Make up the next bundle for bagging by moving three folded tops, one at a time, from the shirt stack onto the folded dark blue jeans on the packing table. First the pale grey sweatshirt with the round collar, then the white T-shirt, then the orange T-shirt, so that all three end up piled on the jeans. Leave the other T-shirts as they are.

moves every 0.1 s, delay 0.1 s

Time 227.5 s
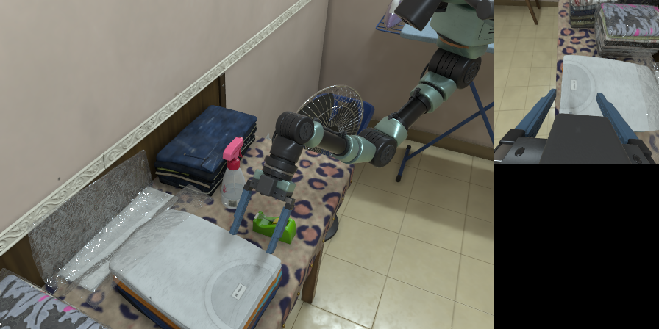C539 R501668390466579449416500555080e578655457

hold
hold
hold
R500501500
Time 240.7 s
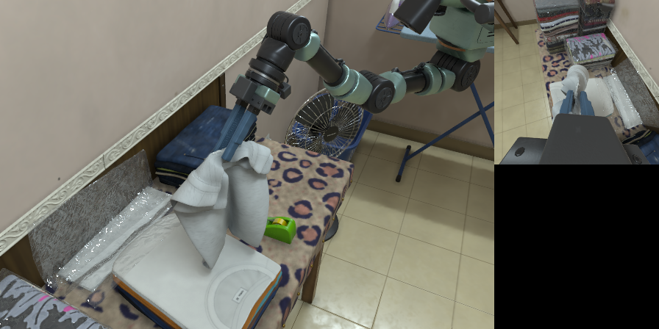C539 R487618398453577457433501574014e568615456

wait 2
R499484513500503501500
R498469527499506502500
R497462536499508502500
R497464541499510501500
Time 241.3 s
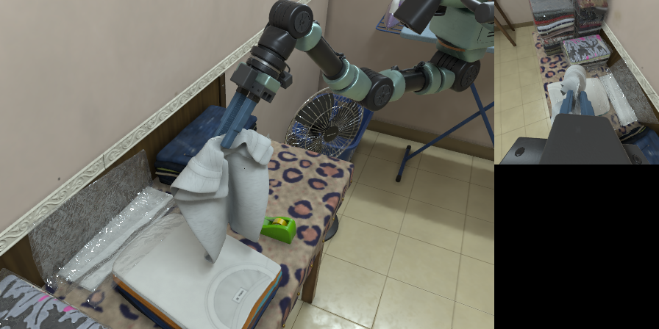C539 R487611404450576458436500577014e567613458

R496470546500511501500
R496477551500512500500
R496485554500513500500
R496490556501514500500
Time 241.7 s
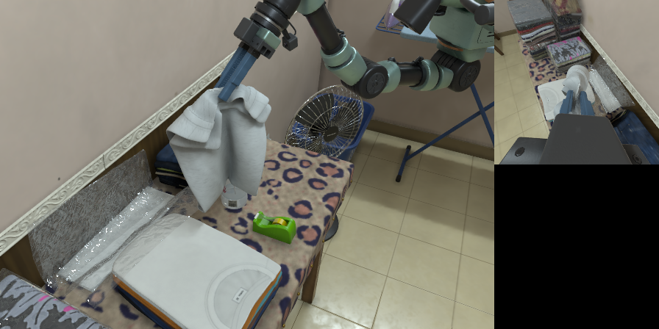C539 R485598424444575466449500586013e564609464

R497494556501514499500
R497497556501514499500
R497498550501512500500e498504504
R497499545501510500500e504502491
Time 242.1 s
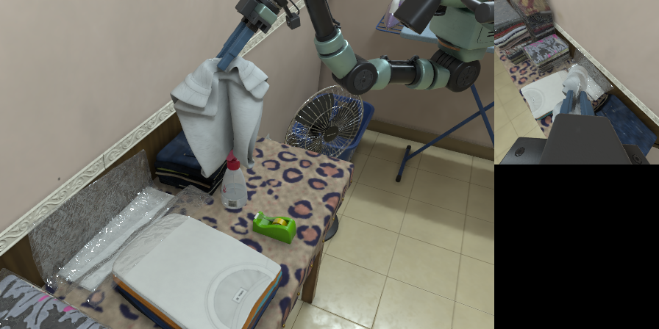C539 R484595449438576478467500595013e560612472

R498502544501511500500e503502492
R498504549501512500500e500501498
R497505554501513500500e498502504
R497506556501513500500e495504512
